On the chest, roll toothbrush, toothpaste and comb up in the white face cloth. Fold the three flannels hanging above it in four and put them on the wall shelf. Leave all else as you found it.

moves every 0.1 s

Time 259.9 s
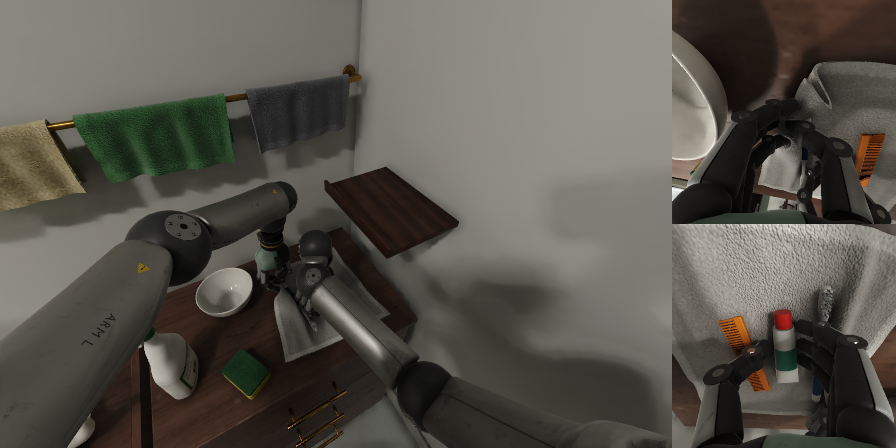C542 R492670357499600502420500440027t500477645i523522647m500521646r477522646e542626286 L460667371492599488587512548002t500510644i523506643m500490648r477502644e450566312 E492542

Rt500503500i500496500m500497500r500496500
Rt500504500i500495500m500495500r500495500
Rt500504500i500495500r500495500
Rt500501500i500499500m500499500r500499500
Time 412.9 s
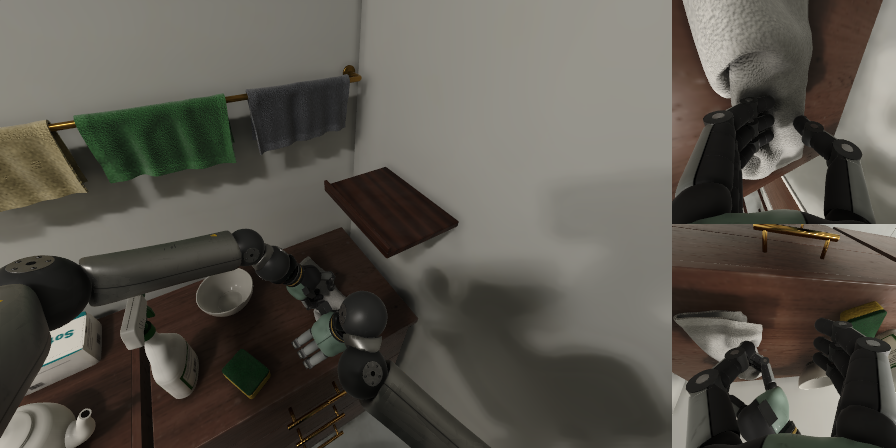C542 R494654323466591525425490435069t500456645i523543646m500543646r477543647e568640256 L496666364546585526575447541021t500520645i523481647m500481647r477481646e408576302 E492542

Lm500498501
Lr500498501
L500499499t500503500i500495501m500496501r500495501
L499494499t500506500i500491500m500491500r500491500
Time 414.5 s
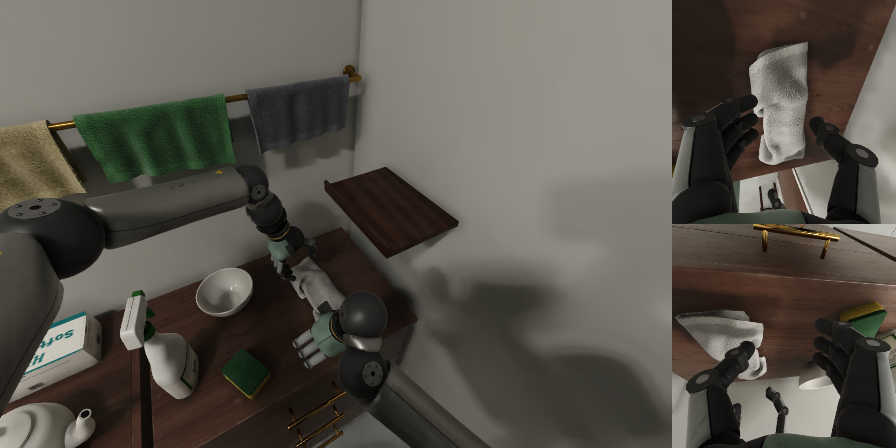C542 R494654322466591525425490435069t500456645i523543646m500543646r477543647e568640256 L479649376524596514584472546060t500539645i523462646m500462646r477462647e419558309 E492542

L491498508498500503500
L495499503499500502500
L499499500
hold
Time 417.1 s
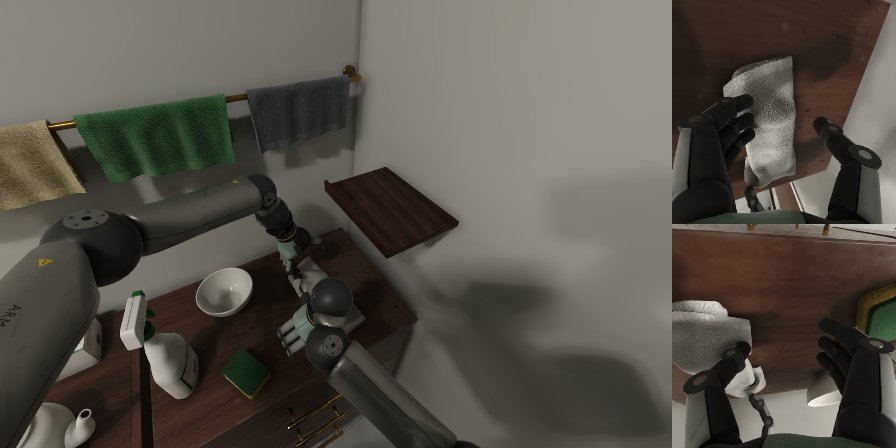C542 R485663331471594519420488441079t500451645i523547646m500548646r477548647e553639261 L484658384530594516582466545069t500544645i523457646m500457646r477457647e427565310 E492542

R501504499 L500507499
R500504499 L500507498
R500504499 L499508498
R501504500 L498508498
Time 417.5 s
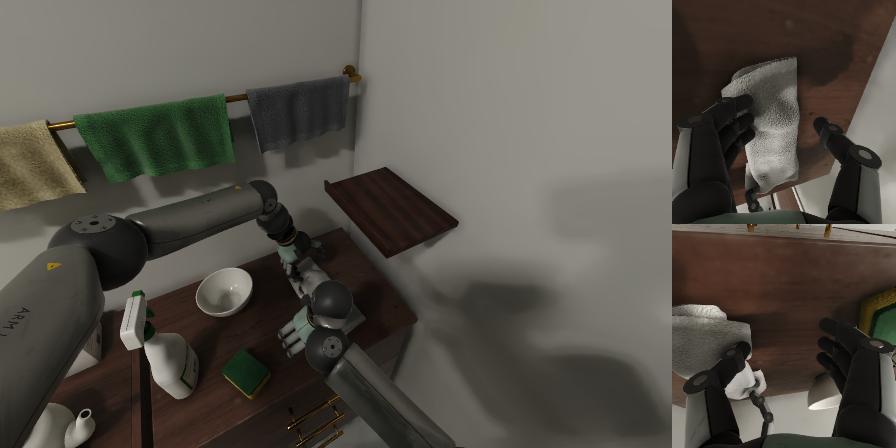C542 R485665331471594519421488441079t500451645i523547646m500548646r477548647e552639259 L484661384530594516583466545069t500544645i523457646m500457646r477457647e428567310 E492542

R501504500 L497507497
R500504499 L496506497
R500504499 L496505497
R500504499 L495505497
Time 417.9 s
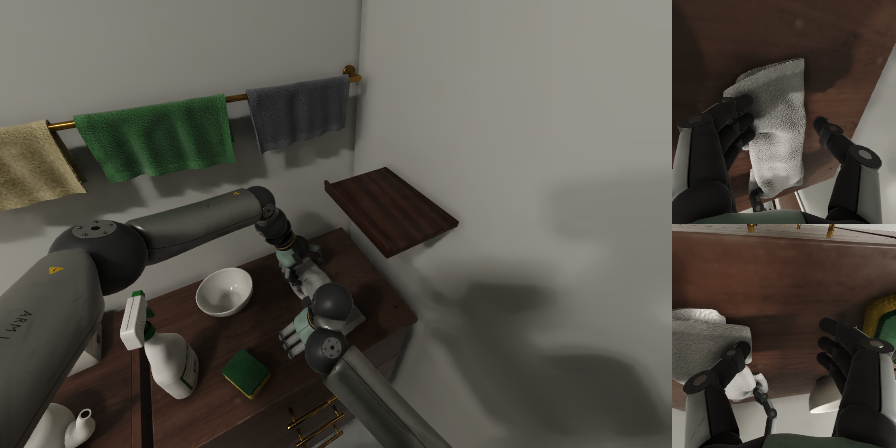C542 R485667332471594519421488441079t500451645i523547646m500548646r477548647e551639257 L482665383530594517582466545069t500544645i523457646m500457646r477457647e427568310 E492542

R500504499 L495505497
R501504499 L494505496
R501503499 L494505496r500499500
R500502499 L495505497r500498500
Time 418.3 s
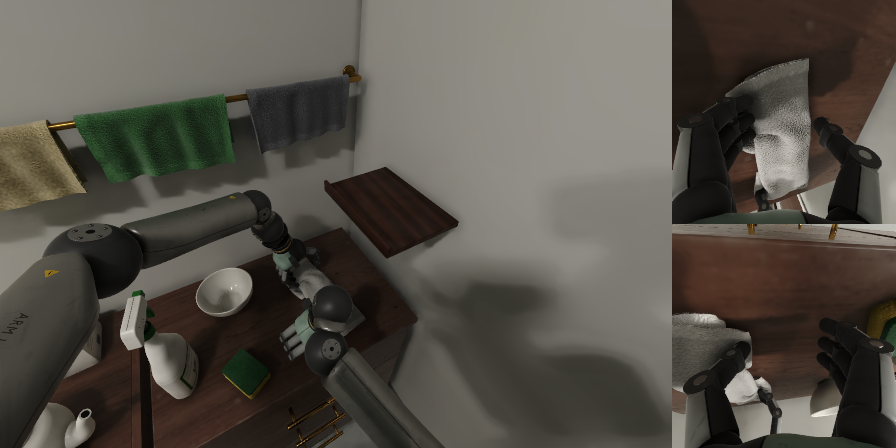C542 R485669332471594519421488441079t500451645i523547646m500548646r477548647e549639255 L480666382530594517583466545068t500544645i523458646m500458646r477458647e425569309 E492542

R500501499 L496504498
L497503498i500498501m500497501
Li500497501m500496501r500497500
Li500496501r500496500
Li500495501m500495501
Lm500494501
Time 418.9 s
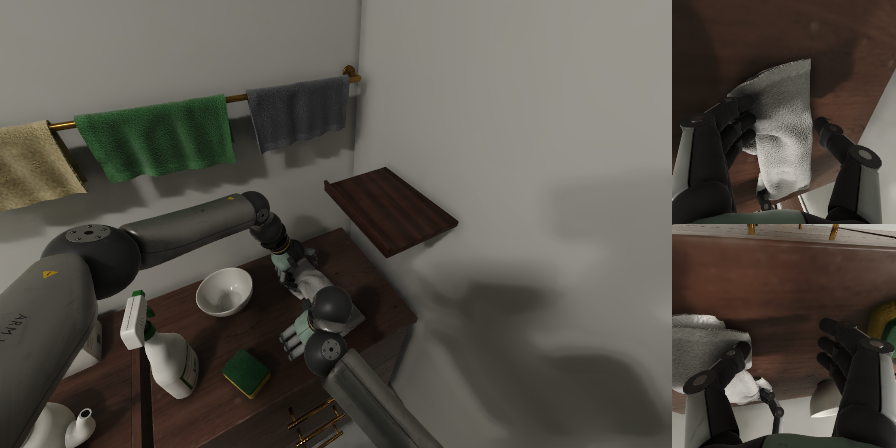C542 R485669332471594520421488440079t500451645i523547646m500548646r477548647e549639255 L479667382530594517583466545067t500544645i523459647m500459647r477458646e424570310 E492542

L499501499i500495500m500494500
L500499499i500495500m500494500r500496501
L501496499500500500500i500495500m500494500
Rt500499500 L500494499500500501500
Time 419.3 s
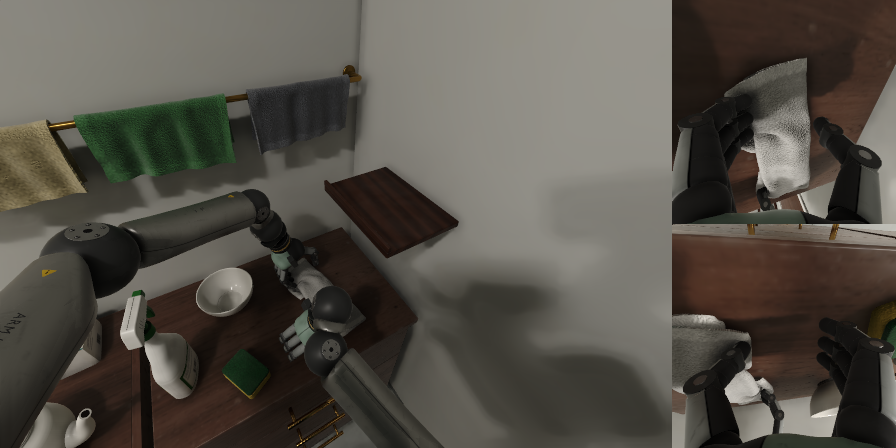C542 R485669332471594520420488441079t500451645i523547646m500548646r477548647e549639255 L479666382529594516583467545071t500544645i523456647m500455647r477455647e425569309 E492542

L498495498499500501500i500497500
L496497497499500501500
L495499497i500501500m500499500r500502500
Rt500499501 L494501497500500501500i500502500m500500499
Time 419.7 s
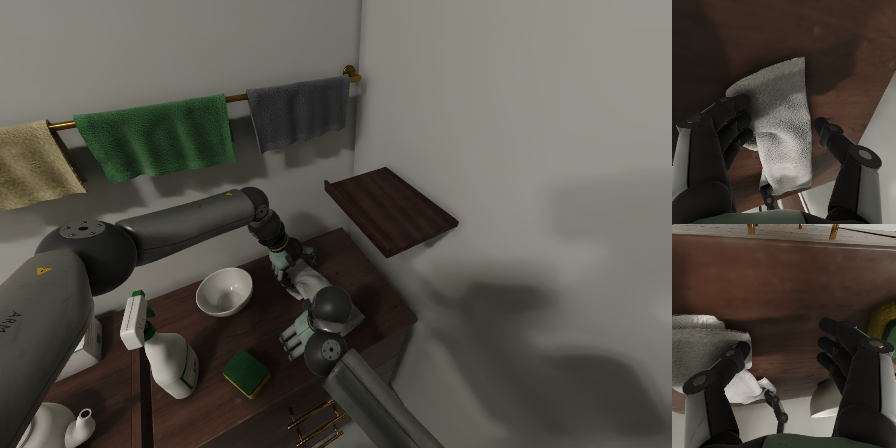C542 R485669332471594520420488441079t500450645i523547646m500548646r477548647e549639255 L477665382528595515583468546072t500544645i523455647m500454647r477455647e424568309 E492542

L495504498i500503500
L498506499m500501500
L499506499
L500504499
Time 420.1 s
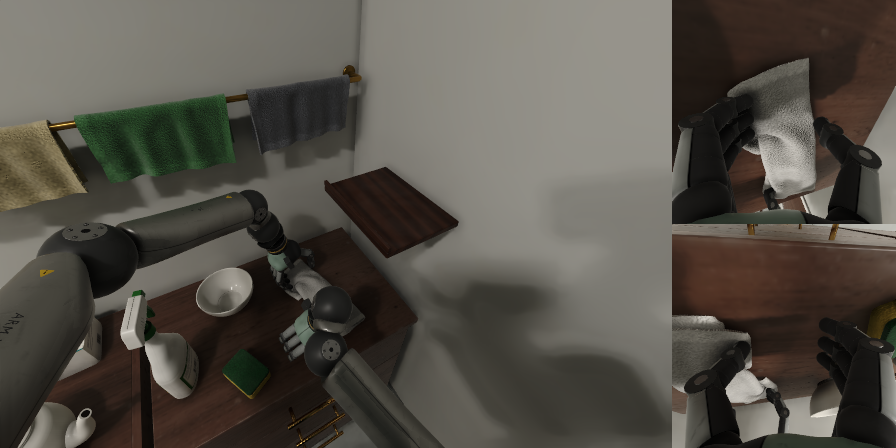C542 R485669332471594520420488441080t500450645i523547646m500548646r477548647e549639255 L476667382527595515583469546069t500544645i523458647m500457646r477457647e424569310 E492542

Lr500501499
L501503499
hold
Rt500500499 Li500499500r500499500
hold
Rt500501499i500498500m500498500r500498500
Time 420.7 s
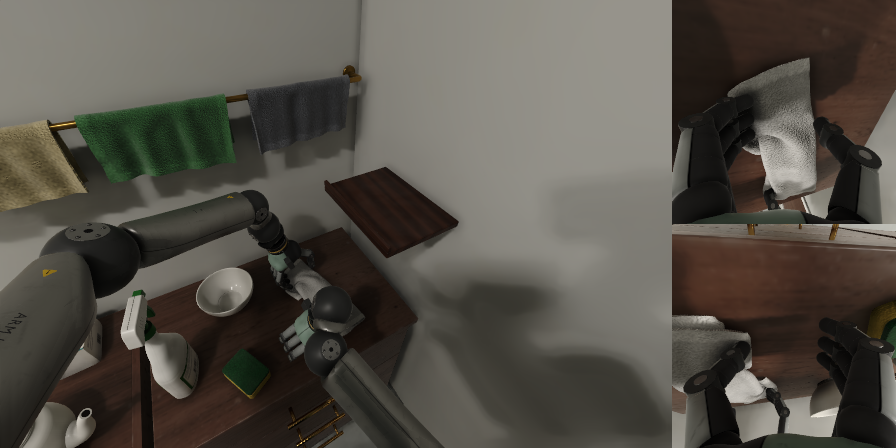C542 R485669332471594520421488440079t500450645i523547646m500548646r477548647e549639255 L476667382526595515583470546069t500544645i523458646m500457646r477457646e425569310 E492542

R499501498t500505500i500494500m500495500r500495500 L500502500
R498500497t500508500i500491500m500491500r500491500 L499501500
R497500495t500511500i500495500m500490500r500490500 L499501502
R497501494t500510500i500495500m500495500r500495500 L498501504i500498500
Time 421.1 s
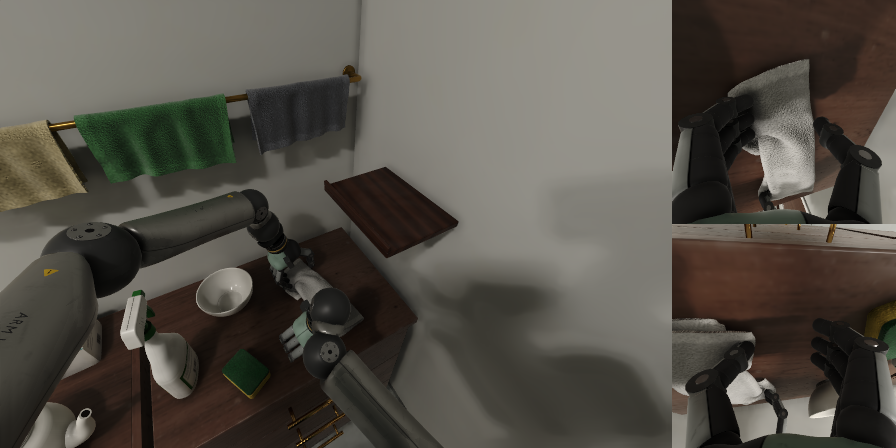C542 R484669331471594520420488441064t500457645i523540646m500539646r477539647e549639255 L476667382527595515583469546069t500544645i523458646m500457646r477457646e425569310 E492542

R496501492t500505500i500495500m500496500r500496500 L498501504
R496500492t500505500 L498501504
R497500492i500499500m500497500r500497500 L498501505r500499501
R497501492t500501500i500499500m500499500r500499500 L498501505
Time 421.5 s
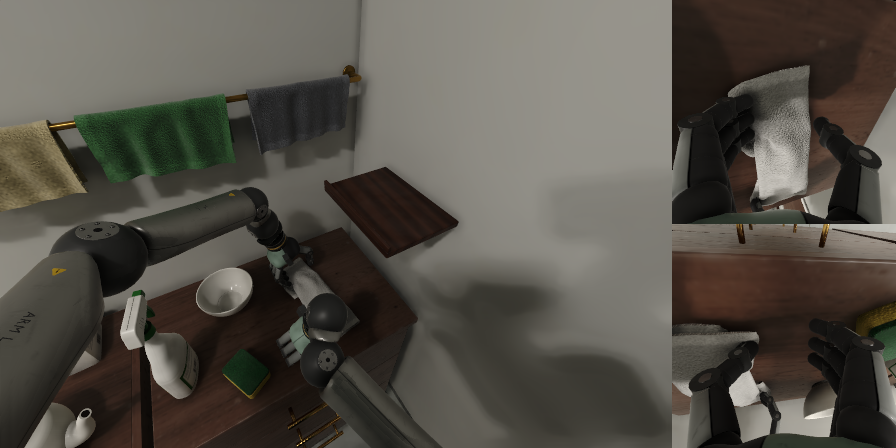C542 R482669328471594520420488441057t500461645i523536646m500536647r477536647e551640254 L475667385527595515583469546069t500544645i523458646m500457646r477456647e427569310 E492542

R498501492t500502500r500499500 L498501505
R498501492t500507500i500496500m500497500r500496500 L498501504i500498500m500498501
R498501493t500501500i500499500m500499500r500499500 L498501503
R499501494t500503500i500499500m500498500r500498500 L499501502r500501500
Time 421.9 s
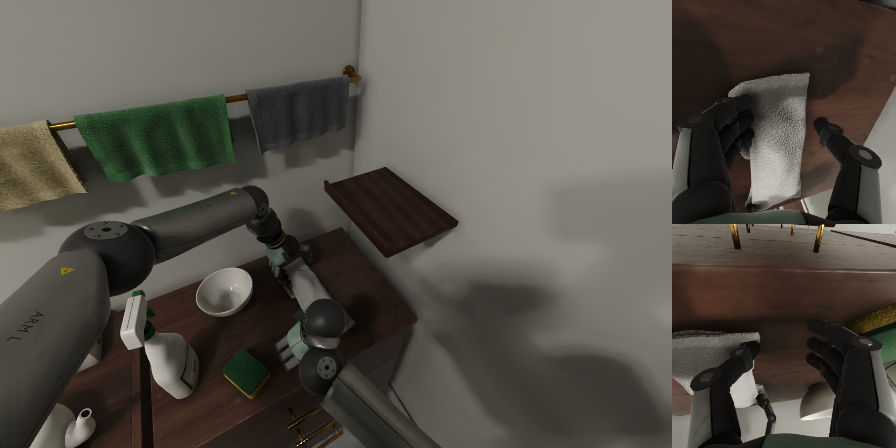C542 R481670325471594520421488440055t500462645i523535646m500535647r477534647e552640254 L474667386527595515583469546069t500544645i523457646m500457647r477456647e429569311 E492542

Rt500501500i500501500m500501500r500502500 L499501501m500498500
hold
hold
Li500498501r500501499
L500499500t500504500i500494501m500493500r500497499
